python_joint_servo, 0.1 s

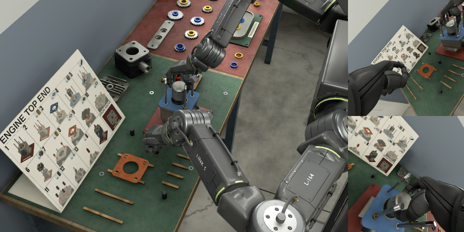R joints 107 20 -123 106 58 -67 108, 540 -57 974, 1 -2 -100, 98 -19 1, 43, tips 13 10 105, 20 65 105, 5 66 105, -8 35 47, -18 35 43. L joints 124 81 -121 128 75 -58 36, 457 284 1072, -1 0 -100, -96 27 1, 0, tips 28 -65 79, 24 -92 102, 5 -34 54, -8 -32 49, -18 -32 46. Torso joints 761. Base. Camera 170 928 1954, 25 -64 -73, -93 -37 1
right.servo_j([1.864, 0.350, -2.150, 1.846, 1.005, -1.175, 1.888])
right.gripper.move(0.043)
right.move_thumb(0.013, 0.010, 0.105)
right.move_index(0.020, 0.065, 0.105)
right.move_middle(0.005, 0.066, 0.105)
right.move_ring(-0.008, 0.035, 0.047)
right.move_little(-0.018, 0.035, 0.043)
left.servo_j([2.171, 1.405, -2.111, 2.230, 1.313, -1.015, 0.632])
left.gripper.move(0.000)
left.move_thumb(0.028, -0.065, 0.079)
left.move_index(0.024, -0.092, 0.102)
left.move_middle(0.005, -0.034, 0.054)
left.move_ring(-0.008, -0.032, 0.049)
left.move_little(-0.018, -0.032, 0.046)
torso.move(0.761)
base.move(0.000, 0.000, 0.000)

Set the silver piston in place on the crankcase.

right.servo_j([1.849, 0.349, -2.155, 1.843, 0.989, -1.172, 1.897])
right.gripper.move(0.028)
right.move_thumb(0.014, 0.028, 0.102)
right.move_index(0.019, 0.055, 0.104)
right.move_middle(0.005, 0.056, 0.103)
left.move_index(0.024, -0.093, 0.102)
left.move_ring(-0.008, -0.031, 0.049)
